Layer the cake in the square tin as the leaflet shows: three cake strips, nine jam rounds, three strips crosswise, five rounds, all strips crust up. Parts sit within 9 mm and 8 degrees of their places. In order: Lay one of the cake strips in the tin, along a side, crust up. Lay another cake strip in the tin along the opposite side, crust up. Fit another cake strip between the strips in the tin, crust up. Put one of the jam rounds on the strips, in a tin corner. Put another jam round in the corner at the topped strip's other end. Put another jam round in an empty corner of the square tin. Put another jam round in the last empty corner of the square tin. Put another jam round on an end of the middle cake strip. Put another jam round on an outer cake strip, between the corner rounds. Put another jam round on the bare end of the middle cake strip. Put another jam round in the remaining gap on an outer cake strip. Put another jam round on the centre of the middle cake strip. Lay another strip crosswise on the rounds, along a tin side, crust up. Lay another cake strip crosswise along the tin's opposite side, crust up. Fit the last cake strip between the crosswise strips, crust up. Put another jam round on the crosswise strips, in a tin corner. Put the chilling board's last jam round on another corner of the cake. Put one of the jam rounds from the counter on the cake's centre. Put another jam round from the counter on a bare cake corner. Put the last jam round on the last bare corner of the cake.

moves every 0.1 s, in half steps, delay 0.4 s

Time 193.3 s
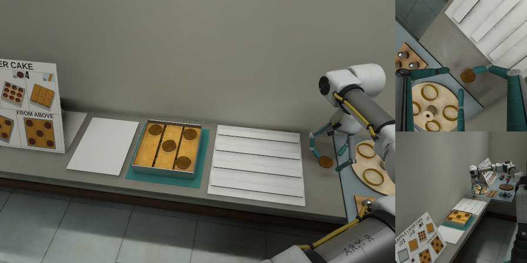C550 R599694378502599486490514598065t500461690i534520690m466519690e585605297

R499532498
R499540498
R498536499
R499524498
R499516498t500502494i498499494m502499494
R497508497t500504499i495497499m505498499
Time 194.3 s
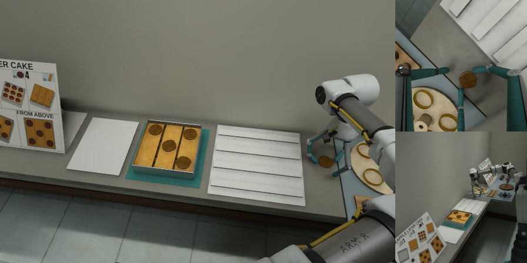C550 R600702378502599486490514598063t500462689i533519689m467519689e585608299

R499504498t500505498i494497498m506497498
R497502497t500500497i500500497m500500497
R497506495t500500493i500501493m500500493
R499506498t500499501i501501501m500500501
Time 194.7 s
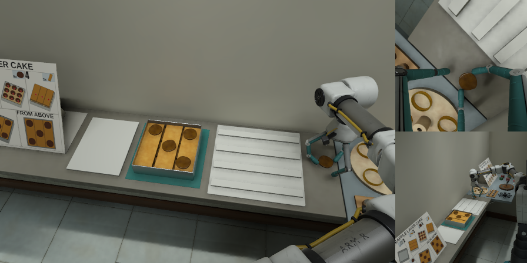C550 R599704378502599486490514598059t500464684i531517684m469518684e585609299

R499504498t500504498i496498498m505498498
R497504497t500505498i495497498m505497498
R497510495t500503497i496498497m503499497
Rt500501499m503499499
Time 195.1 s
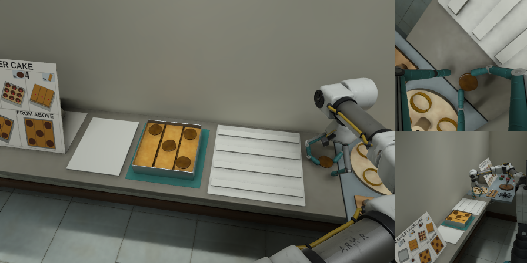C550 R599705377502599486490514598054t500466679i528516679m471516679e585609298

R499506496m503500499
R499504496
hold
R497500495i497500500
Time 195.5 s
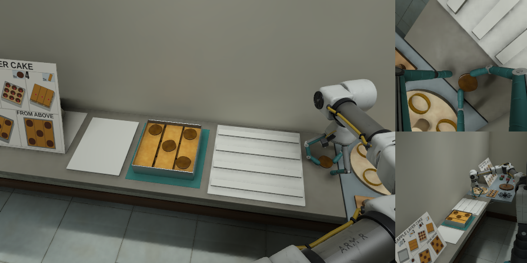C550 R599706378502599486490514598047t500471677i527514677m473514677e585609299

R499496496
R499486496e498492501
R499478496
R497480497t500500499i497499499
Rm503499499
R497494497
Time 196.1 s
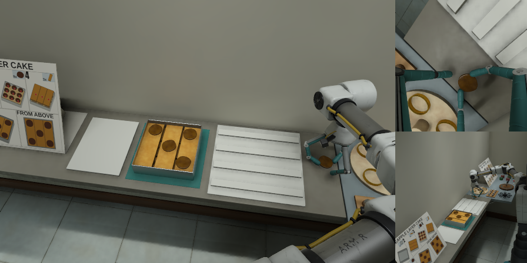C550 R599706377502599486490514598046t500471676i526514676m474514676e585610299

Rt500500499
Ri497500498
Rm503499498
hold
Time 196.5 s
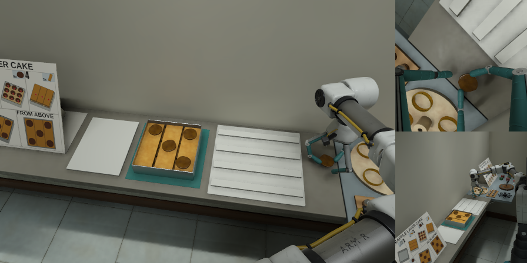C550 R600704377502599486490514598046t500471675i526514676m474514676e585608298

hold
Rt500500499
hold
Ri497499498m503500498
hold
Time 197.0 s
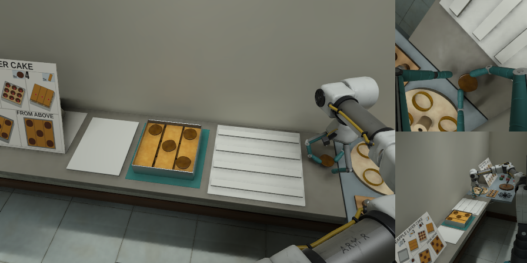C550 R600704377502599486490514598046t500471675i526514675m474514675e585608298

hold
Rt500501499
hold
Ri497500498
Rm503499498
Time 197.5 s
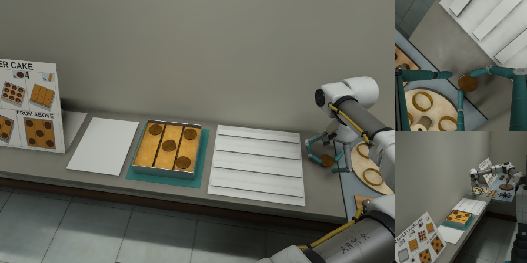C550 R600704377502599486490514598046t500471674i526514674m474514674e585608298

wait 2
Rt500500499
hold
R490482497500502500500i496499498
R478464498500504500500m504500498
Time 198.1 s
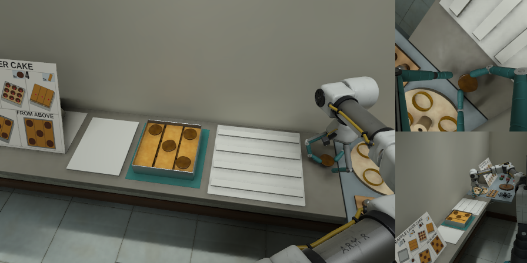C550 R600704377502599486490514598045t500472673i526514673m474513673e585608298

R446450500502512501500
R411446498500518500500
R385454497499524502500e499480498
R374462499499526502500t500500499e496482507
R369474499499528504500e492484514
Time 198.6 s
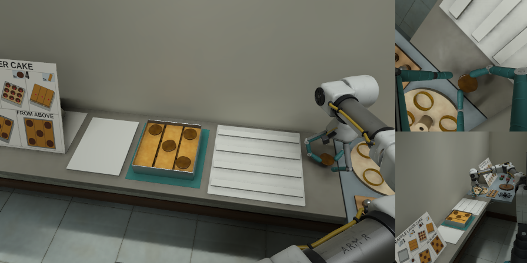C550 R598701377502599486491514599045t500472672i526513673m473513673e585607298

R368484499499526504500
R368490499499526504500i496500498m504499498
R368496497498526501500
R368496499498526501500e482494535
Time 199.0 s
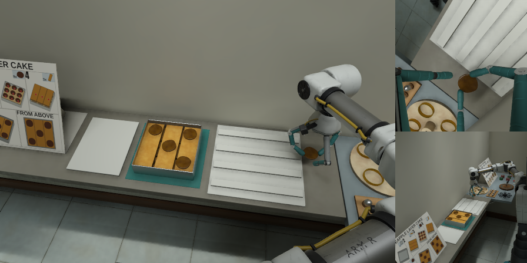C550 R580693377499599486504514599045t500472671i526513673m474514673e586604296

R368498499497526503500i496499498m504500498e479490538
R368496499499526504500e476490541
R368496499499528504500e470490548
R367496501499528504500t500500499e468492549
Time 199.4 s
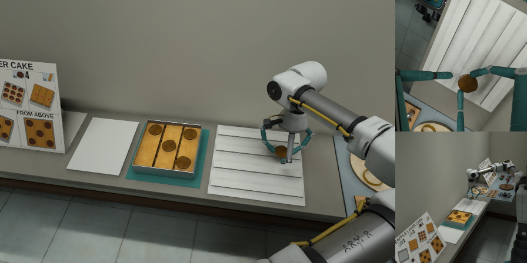C550 R557691377496599486520514597045t500472671i526514672m474513672e584602300

R368498499497526503500e462492554
R368498499497526503500m504499498e460492553
R368498499498526501500i496499498
R368498499498526501500
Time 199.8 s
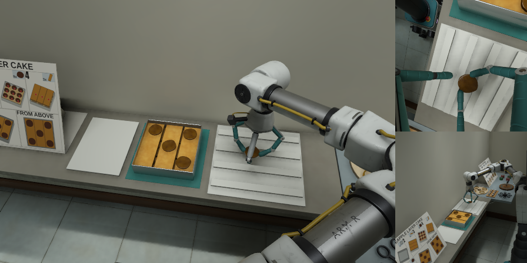C550 R533691378493599486536516592045t500472671i526513672m474514672e579600308

R368498499497526503500
R368498499497526503500i496500498e445496556
R368498499497526503500e439492556
R368496499498526501500e433492556
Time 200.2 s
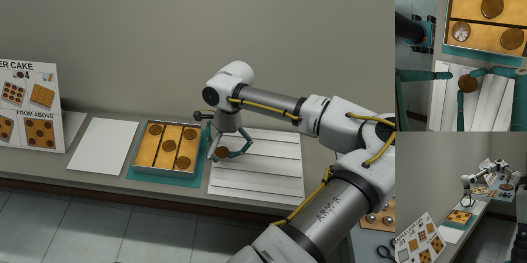C550 R509691378489598485550518585045t500472670i526513672m474513671e571598318

R368498499497526503500m504500498e431498554
R369498499497526503500t500501499e427502553
R374498499497526503500e427502548
R393498498498522501500i496499498e433500540
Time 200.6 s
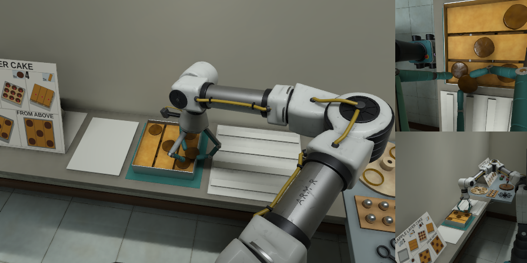C550 R485692378486598485563520575045t500472670i526513671m474513671e561596330

R418498498498516501500t500503497i493498495m507498495
R451498497
R478498498499504502500
Rt500500499
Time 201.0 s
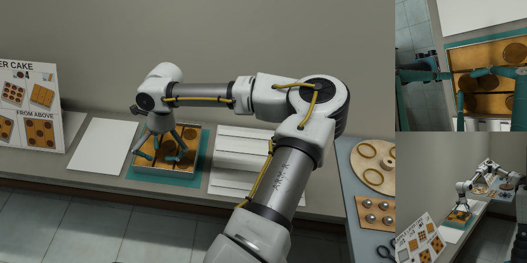C550 R464692378483597485573522565045t500473669i526513671m473514671e547596340

hold
hold
hold
hold
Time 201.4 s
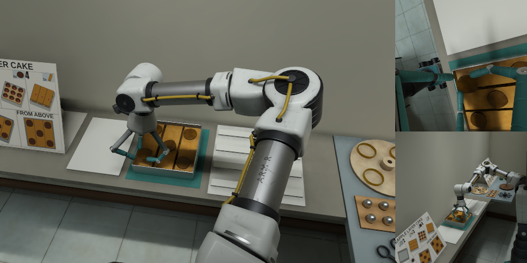C550 R450692378481597485579524557042t500476666i526512668m473513669e539595344

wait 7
R498514499
R498528499
R499534498
R499526498
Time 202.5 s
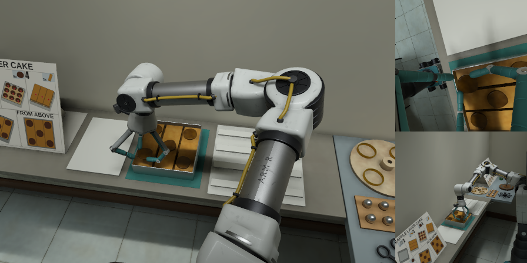C550 R450691378481597486579524557042t500476666i526512668m473513668e540596343

R497510495
R497494497
R498482499t500498504i495500501m505500501
R498478499t500495503i498502500m502501500
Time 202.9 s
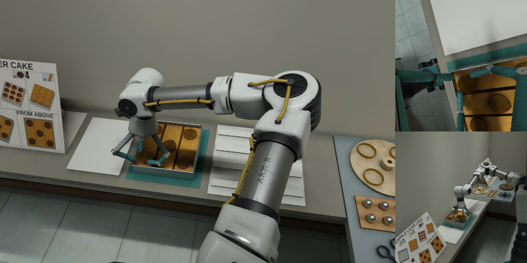C550 R450696378481597485579524557042t500476666i526512668m473513668e539598344

R501480498t500488518i505506516m495505516
R499484498t500494516i501503515m499503515
R498488499t500498511i506504515m495504516
R498492499t500497505i503501506m497502506
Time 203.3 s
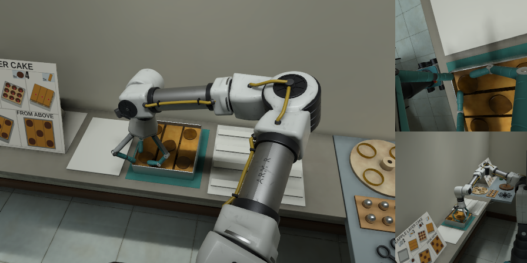C550 R450696378481597486579524557043t500475667i526513669m473513669e539598344

Ri503501502m497501502
hold
hold
R502478499t500497509i503502509m497502509
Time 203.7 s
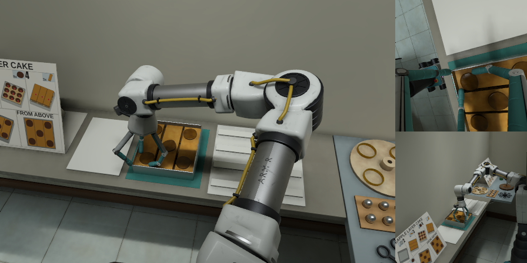C550 R450693378481597486579524557058t500467685i532518687m469518688e540597344

R511460497
R544452498503500497500e534470476
R578458494504500493500e554470463
R603464493507500489500e570472451
R612468491507500489500e573480445
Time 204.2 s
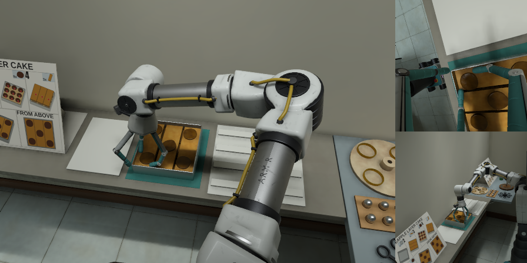C550 R450692378481597485579524557066t500461690i534519690m466519691e540597344

R612470491507500489500e571480445
R612472493507500489500
R612474493505500489500
R614472494505500489500
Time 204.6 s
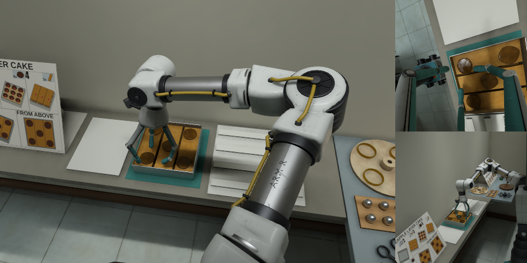C550 R460685378483598488579521557070t500459697i536521697m464521697e548591337

R612470493507500489500e559494435
R612470491507500489500e556492432
R610472493507500489500
R607474494505500489500
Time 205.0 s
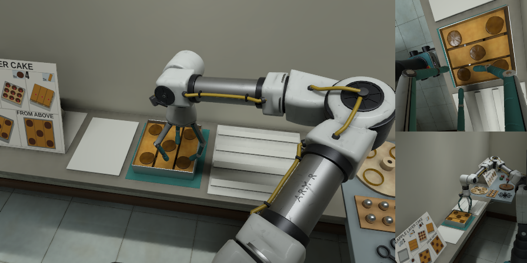C550 R484680377490599493580513558070t500459697i536521697m464521697e561588327

R588478495505500489500
R564482495
R535488495
hold
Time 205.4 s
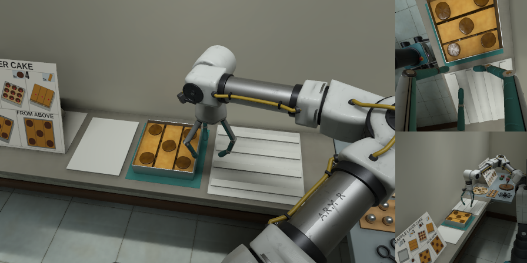C550 R505675377495600497581506558070t500459697i536521697m464521697e572587314

R501496498501500498500
R498498499
hold
hold
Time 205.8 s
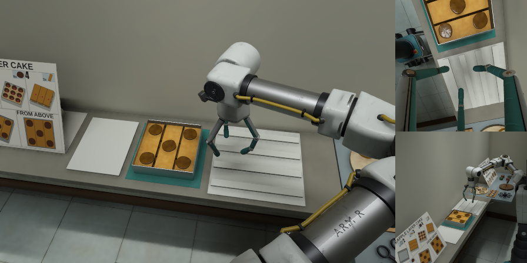C550 R519672376499600500581501559070t500459697i536521697m464521697e577588307

hold
hold
hold
hold
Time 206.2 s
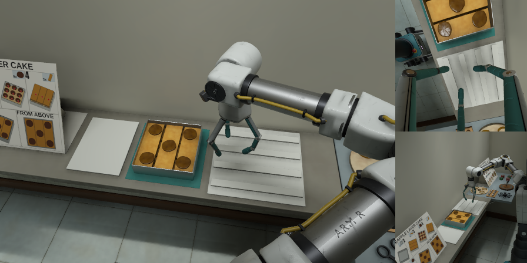C550 R519672376500600500581500559070t500459697i536521697m464521697e577588306

hold
hold
hold
hold
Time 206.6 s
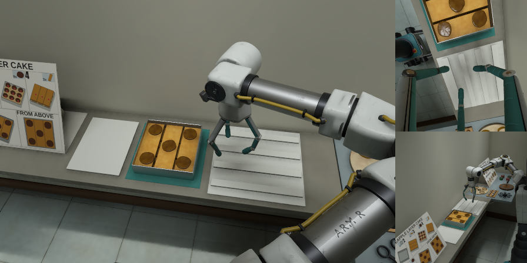C550 R519672376500600500581500559070t500459697i536521697m464521697e577588306

hold
hold
hold
hold
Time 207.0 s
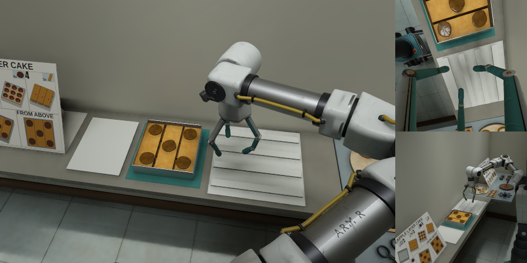C550 R519672376500600500581500559070t500459697i536521697m464521697e577588306

done
